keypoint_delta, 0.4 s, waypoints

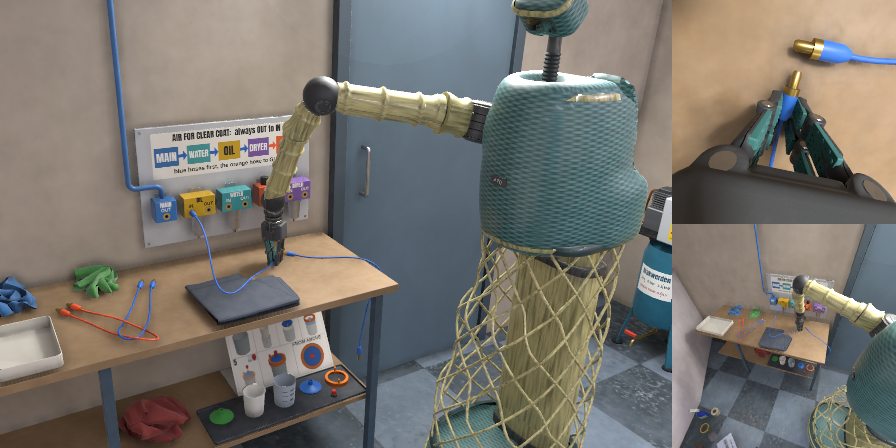R -197 954 2077, 2 100 5, 94 0 -34, 16. Base. Camera 1774, 1 36 93, 100 -3 0

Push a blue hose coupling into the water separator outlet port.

R491356477510499489485499512 B500500500
